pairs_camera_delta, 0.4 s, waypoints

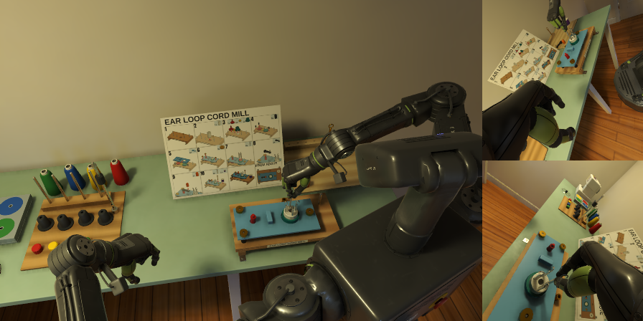R 154 104 1068, -6 71 70, -100 -2 -7, 0, tips 15 39 124, 17 52 126, 7 45 63, -10 43 55, -22 42 50. L -230 263 840, 4 71 71, -61 58 -54, 25, tips 15 -19 125, 15 -74 125, 7 -44 74, -10 -40 66, -21 -39 60. Base. Camera 1770, -3 -70 -71

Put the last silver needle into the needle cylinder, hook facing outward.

R: position x=-2 y=+1 z=+4 thumb thumb_x=+3 thumb_y=+13 thumb_z=-4 index index_x=+2 index_y=-12 index_z=-5 middle middle_x=+0 middle_y=+0 middle_z=+0 ring ring_x=+0 ring_y=+0 ring_z=+0 little little_x=+0 little_y=+0 little_z=+0 | L: position x=+0 y=+0 z=+0 rotation rx=-0.1 ry=+0.0 rz=-0.2 grip=-1 thumb thumb_x=+0 thumb_y=+0 thumb_z=+0 middle middle_x=+0 middle_y=+0 middle_z=+0 ring ring_x=+0 ring_y=+0 ring_z=-1 little little_x=-1 little_y=+0 little_z=+0 | base forward=+0 left=+0 turn_left=+0.0
